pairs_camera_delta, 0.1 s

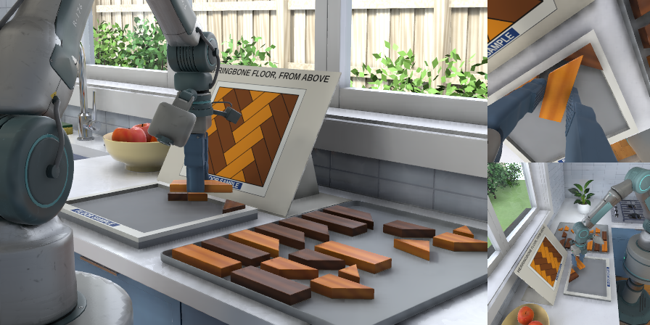R -90 43 1378, 1 98 19, -10 19 -98, 38. Base. Camera 379, -1 -98 -20

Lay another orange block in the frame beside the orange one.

position x=-17 y=+6 z=+2 rotation rx=+0.1 ry=-2.2 rz=+0.1 grip=-4 | base forward=+0 left=+0 turn_left=+0.0
